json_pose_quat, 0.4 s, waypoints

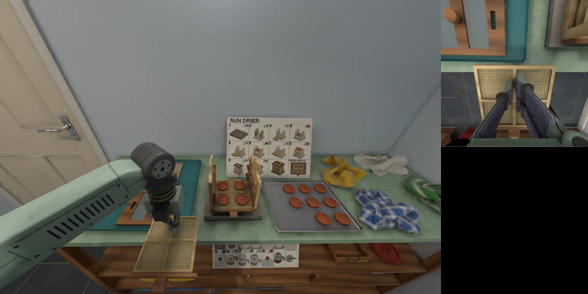R 491 136 101, 0 1 -100, -2 -100 -1, 5. Base. Camera 244 -2 542, 84 -2 -55, -2 -100 0
{"arm": {"position": [0.491, 0.136, 0.101], "rotation": [0.003, -1.000, 0.008, -0.002], "gripper": 0.005}, "base": [0.000, 0.000, 0.000]}

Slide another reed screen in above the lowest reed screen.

{"arm": {"position": [0.507, -0.012, 0.114], "rotation": [0.002, -1.000, 0.008, 0.001], "gripper": 0.000}}
